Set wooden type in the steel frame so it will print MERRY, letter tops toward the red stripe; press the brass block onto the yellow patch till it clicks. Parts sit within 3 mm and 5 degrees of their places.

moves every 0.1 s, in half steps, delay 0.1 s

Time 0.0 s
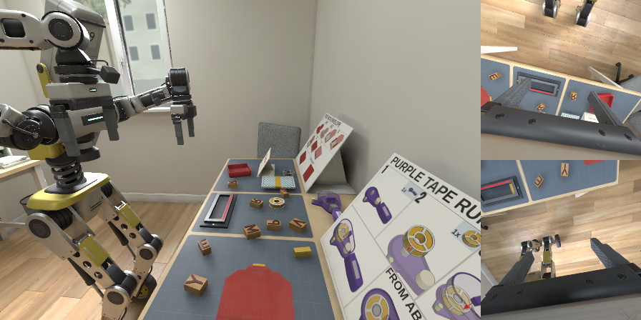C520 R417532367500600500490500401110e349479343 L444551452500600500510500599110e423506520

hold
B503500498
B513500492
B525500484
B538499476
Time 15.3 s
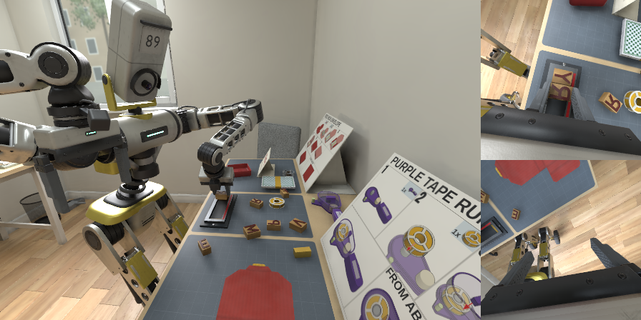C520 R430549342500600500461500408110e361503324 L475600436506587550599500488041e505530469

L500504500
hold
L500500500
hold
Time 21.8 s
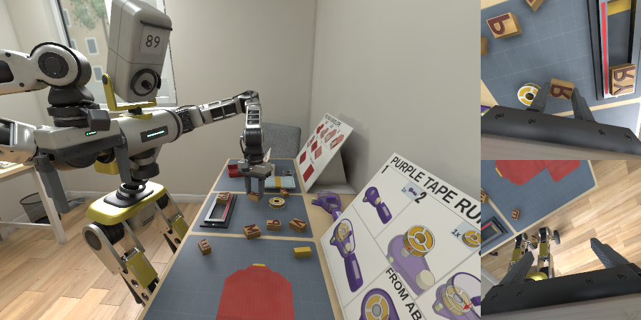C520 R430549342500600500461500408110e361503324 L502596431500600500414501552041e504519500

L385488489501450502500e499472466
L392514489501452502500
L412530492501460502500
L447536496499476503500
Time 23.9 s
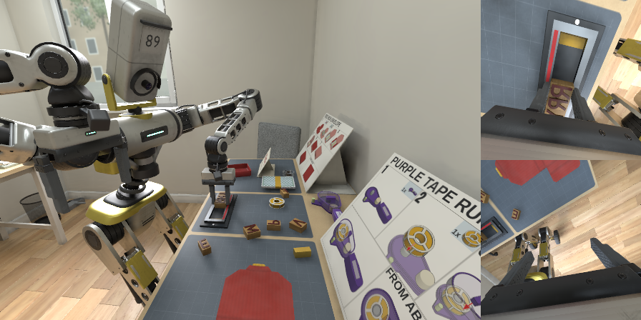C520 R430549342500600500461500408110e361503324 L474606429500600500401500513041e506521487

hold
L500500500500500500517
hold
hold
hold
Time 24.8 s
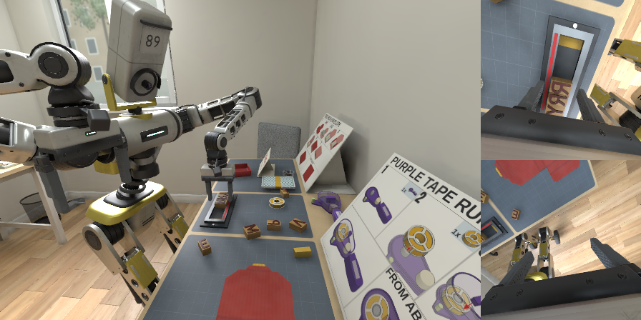C520 R430548342500600500461500408110e361503324 L474598427500600499401500517064e505517487

L489458402502552499500
L485478384502560499500
L484492377501564502500
L485500376498566501500
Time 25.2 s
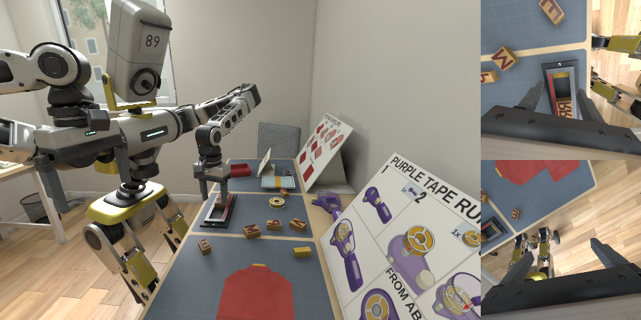C520 R430549342500600500461500408110e361503324 L471592403500600501417500556064e502517465

L486508381498564501500
L485516388498558501500
L490522411497546499500
L494528443499530498500
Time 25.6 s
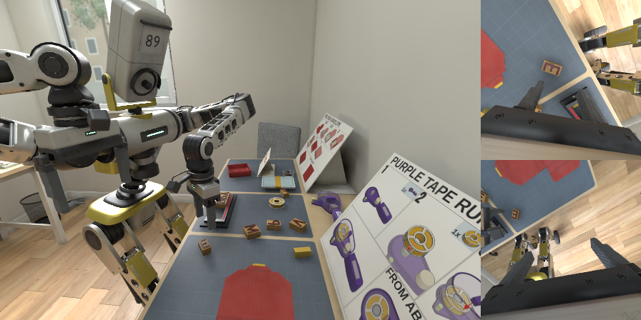C520 R430549342500600500461500408110e361503324 L468595380499600501448499585064e494524445

L499528470499516498500
L502522487
L502512496
hold
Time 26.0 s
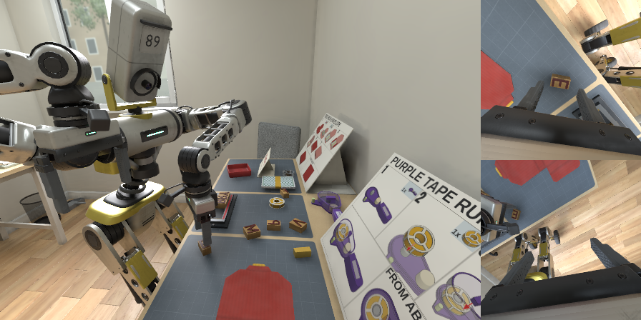C520 R430549342500600500461500408110e361503324 L468600376500600500454500589064e492528441

hold
hold
L500522500
L500544500500498500500
L500542500
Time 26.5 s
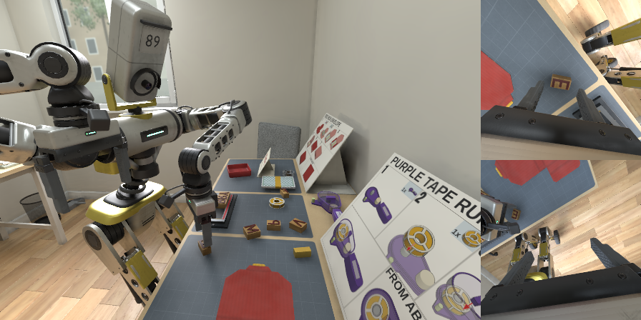C520 R430549342500600500461500408110e361503324 L468603376500600500454500589064e492530441

L500524500498498501466
L500512500
hold
hold
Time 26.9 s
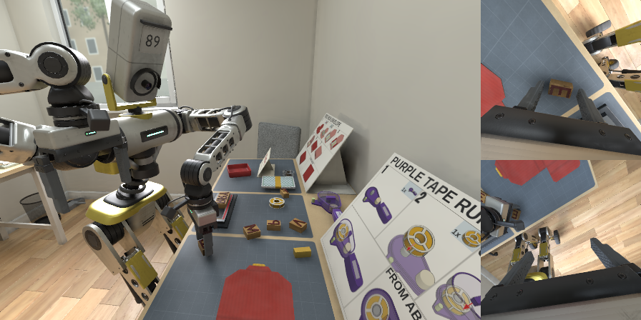C520 R430549342500600500461500408110e361503324 L468608376500600500453500588064e493532441

hold
hold
hold
hold
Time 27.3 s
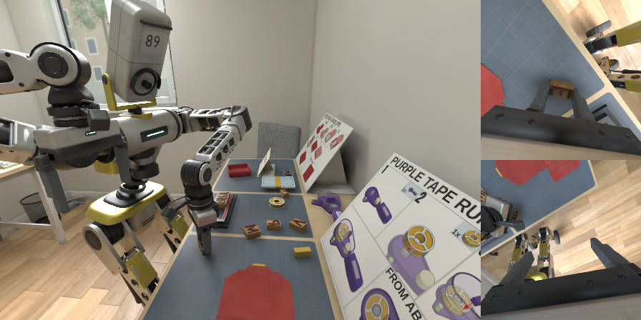C520 R430549342500600500461500408110e361503324 L468608376500600500453500588041e493532441

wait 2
L500472500
L501444506500496500500e502458511
L504432535502480499500e513444534
L508438569502460499500
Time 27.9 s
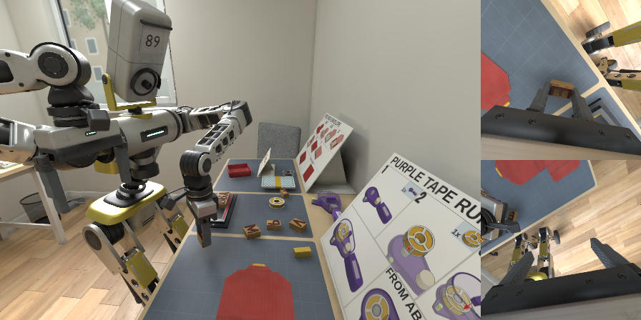C520 R430549342500600500461500408110e361504324 L468598379500600500447500585041e494525444

L512458600500440500500
L514480619501428502500
L514498626501426502500
L514508624501426502500
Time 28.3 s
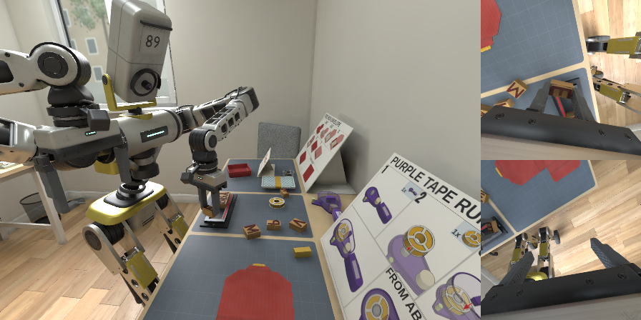C520 R430549342500600500461500408110e361504324 L471593403500600499414501550041e501516465

L513520609503434501500
L509530587503448501500
L505534553503470501500
L501534522500488500500
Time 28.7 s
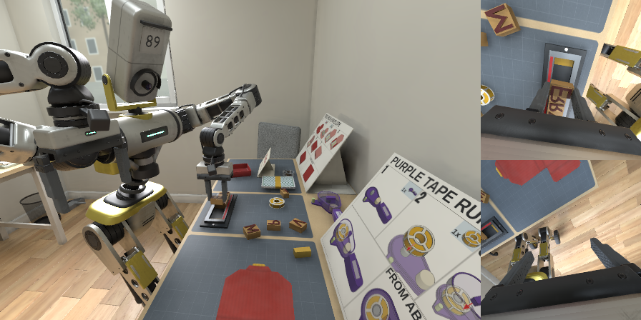C520 R430549342500600500461500408110e361504324 L473598421500600500401500515041e504516480

L500526504500496500500
L500514500
L500506500
hold
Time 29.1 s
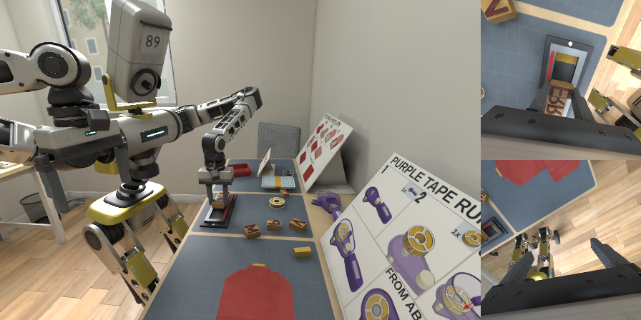C520 R430549342500600500461500408110e361504324 L473602422500600500401500513041e505518480

hold
L501504502e499494498
L502508503
L502510503
L500512504
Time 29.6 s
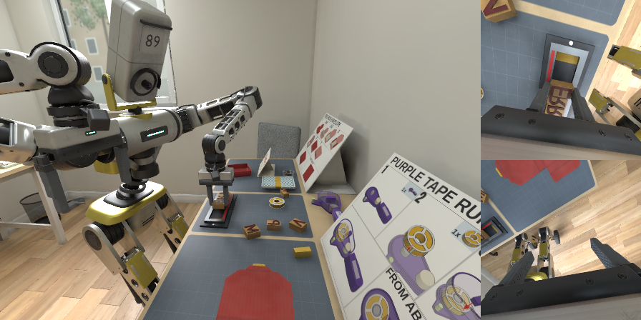C520 R430549342500600500461500408110e361503324 L473603422500600500401500513041e505518480

L499510503
L501510502
L501508502
L501508502
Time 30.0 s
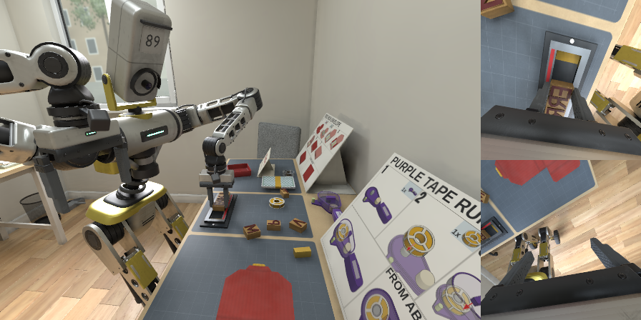C520 R430549342500600500461500408110e361503324 L473605423500600500401500513041e505520480

hold
hold
hold
L500500500500500500517
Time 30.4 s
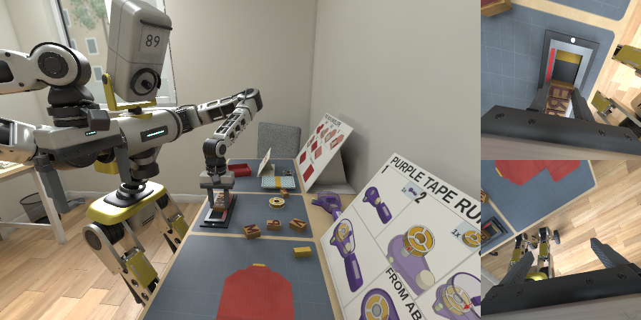C520 R430549342500600500461500408110e361503324 L474606423500600500401500513041e505520480

hold
hold
hold
L501486497500500500506
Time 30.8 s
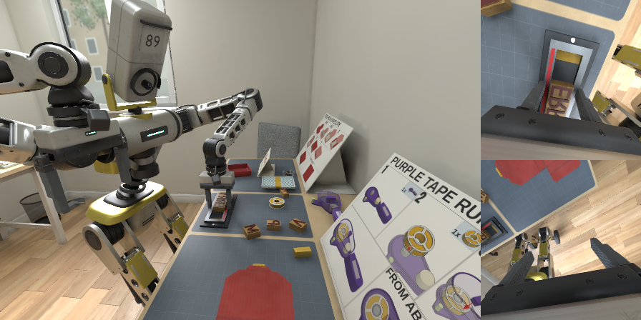C520 R430549342500600500461500408110e361503324 L474606423500600500401500513058e505520480

L502460496
L518442480500492500500
L544442449500478500500
L566456422502468499500
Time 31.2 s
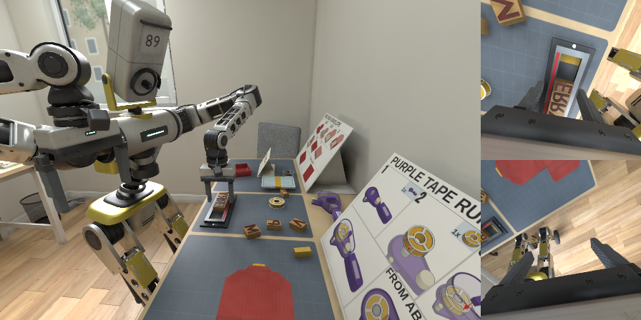C520 R430548342500600500461500408110e361503324 L478596417500600499400500505064e504515480

L576478409502464499500
L580498407500464500500
L579512410498464501500e491524429
L563522426499470498500
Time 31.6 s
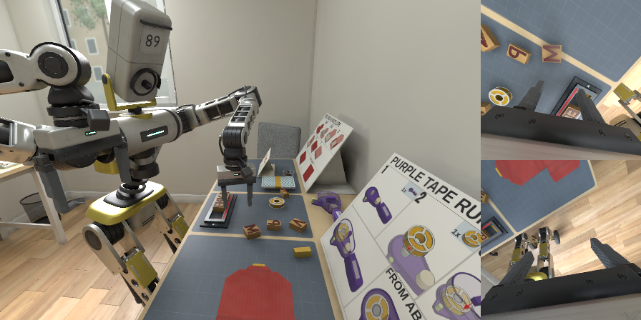C520 R430549342500600500461500408110e361503324 L495594398499600500402499478064e503519466

L541530451499480498500
L523528475499490498500
L510522489
L502512496
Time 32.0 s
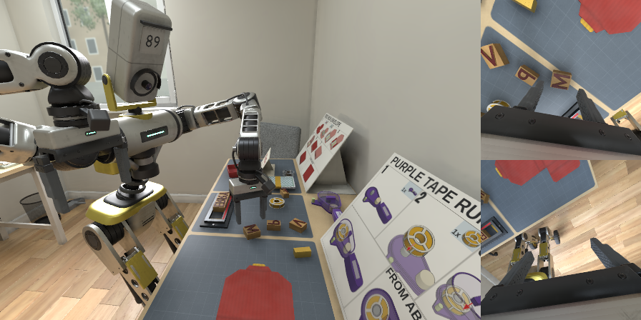C520 R430549342500600500461500408110e361503324 L501599391500600500405500469064e501523460

L500506500
hold
hold
hold
L500524500500498500500
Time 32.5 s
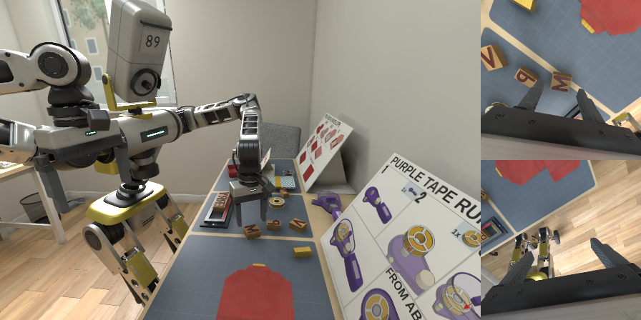C520 R430549342500600500461500408110e361504324 L501600391500600500405500469064e502523459

L500544500500496500500
L500542500500496500500
L500526500500498500466
hold
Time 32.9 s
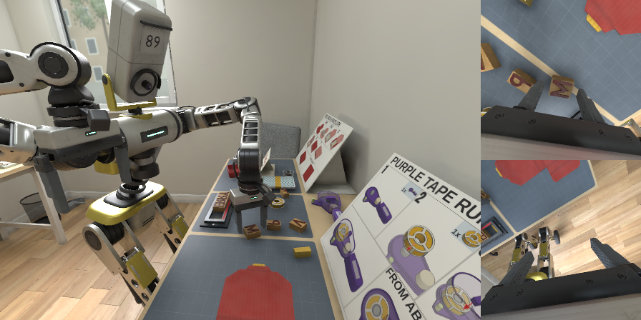C520 R430549342500600500461500408110e361504324 L501607391500600500406500467064e502528458

hold
L500500500
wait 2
L500470500
L495442503500502500500
